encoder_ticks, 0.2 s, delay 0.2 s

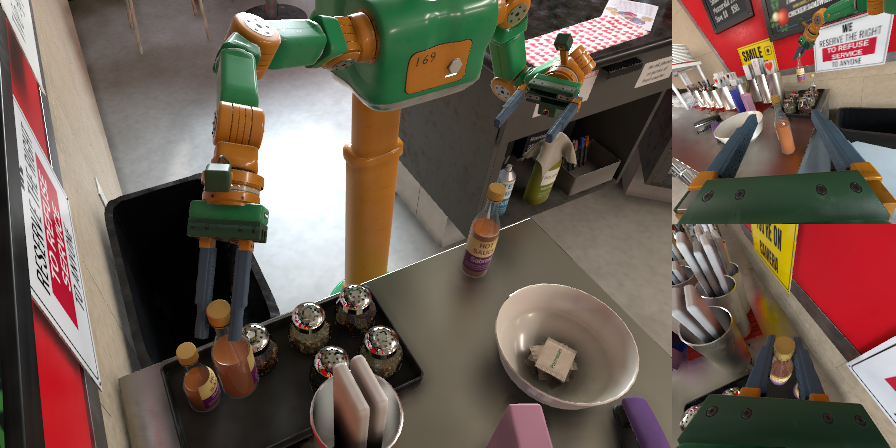R joints -39 122 26 56 -79 38 24, 515 -535 260, 70 -41 -58, -51 -86 -1, 25. L joints -9 21 19 142 -86 70 -45, 323 54 213, 46 -89 -7, -89 -45 -12, 80. Torso joints 884. Camera 851 -549 760, -62 29 -73, 43 90 -1
1600,3435,2347,2682,1150,2478,2315,25,1949,2282,2267,3665,1067,2841,1539,80,884

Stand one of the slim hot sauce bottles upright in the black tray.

1475,3451,2416,2532,1250,2461,2194,0,1947,2282,2270,3665,1071,2843,1537,80,884
